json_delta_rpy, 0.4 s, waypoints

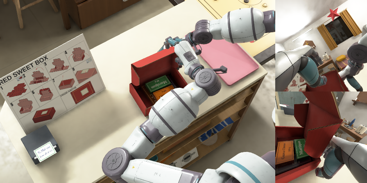R 777 -73 50, -13 17 -98, 76 65 1, 51, tips 21 23 153, 30 94 155, 6 94 154. L 696 -16 288, 63 -3 -77, -77 -2 -63, 48, tips 21 -24 153, 30 -92 154, 6 -92 154. Base. Camera -32 662 1627, 42 -29 -86, -55 -84 1

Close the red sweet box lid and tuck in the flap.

{"right": {"position": {"x": -0.2, "y": 0.0, "z": -1.1}, "grip": 0.42, "thumb": {"thumb_x": 0.0, "thumb_y": 0.8, "thumb_z": -0.1}, "index": {"index_x": 0.0, "index_y": -0.1, "index_z": 0.0}, "middle": {"middle_x": 0.0, "middle_y": 0.1, "middle_z": 0.0}}, "left": {"position": {"x": 53.3, "y": 1.4, "z": 14.0}, "rotation": {"roll": -0.4, "pitch": 17.4, "yaw": -0.1}, "thumb": {"thumb_x": -0.1, "thumb_y": -0.4, "thumb_z": -0.1}, "index": {"index_x": -0.1, "index_y": 0.5, "index_z": -0.2}, "middle": {"middle_x": 0.1, "middle_y": 0.4, "middle_z": -0.2}}, "base": {"forward": 0.1, "left": 0.0, "turn_left": 0.0}}
